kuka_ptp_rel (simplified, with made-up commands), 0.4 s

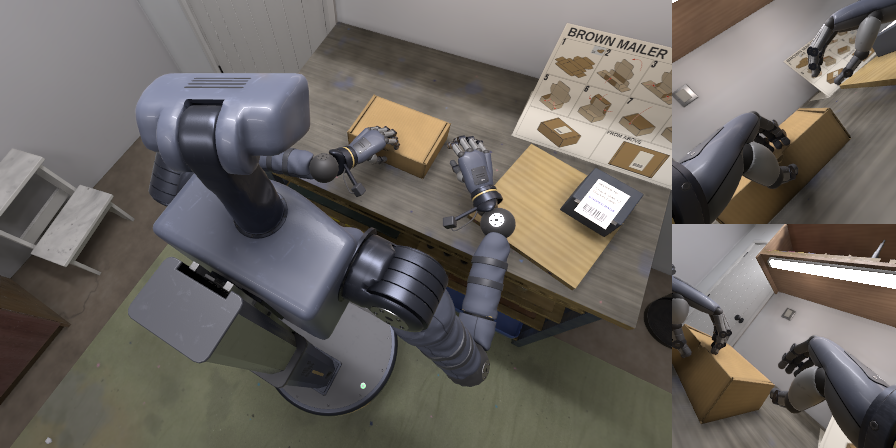R joints -5 29 -1 113 103 -33 -68, 515 -171 920, 60 57 -56, 41 38 83, 32, tips 15 23 125, 21 70 125, 4 70 125, -13 70 121, -28 73 109. L joints 37 34 -76 122 -23 -60 72, 486 -3 870, 54 -24 -81, -74 33 -59, 32, tips 15 -23 125, 21 -69 125, 4 -71 125, -13 -71 122, -27 -73 109. Torso joints 670. Base. Camera -80 -258 1722, 32 29 -90, 49 -86 -11

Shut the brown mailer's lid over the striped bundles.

R: PTP_REL {A1 -5.14, A2 -0.95, A3 6.43, A4 1.89, A5 2.35, A6 1.13, A7 -3.04}
L: PTP_REL {A1 5.89, A2 1.33, A3 1.21, A4 4.17, A5 11.11, A6 -4.09, A7 -4.11}
L: GRIP(29.9)
L: SET_index({index_x -0.2, index_y -2.5, index_z 0.5})
L: SET_middle({middle_x 0.0, middle_y 1.0, middle_z 1.0})
